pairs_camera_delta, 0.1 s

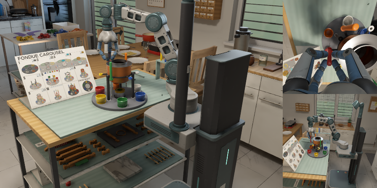R -194 -216 1615, -1 92 39, -8 39 -92, 22, tips 0 -21 157, 21 0 157, 0 20 157, -20 0 157. Base. Camera 673, 1 -92 -39

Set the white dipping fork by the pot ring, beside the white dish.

grip=+1 thumb thumb_x=+0 thumb_y=+0 thumb_z=+0 index index_x=+0 index_y=+0 index_z=+0 middle middle_x=+0 middle_y=+0 middle_z=+0 ring ring_x=+0 ring_y=+0 ring_z=+0 | base forward=+0 left=+0 turn_left=+0.0
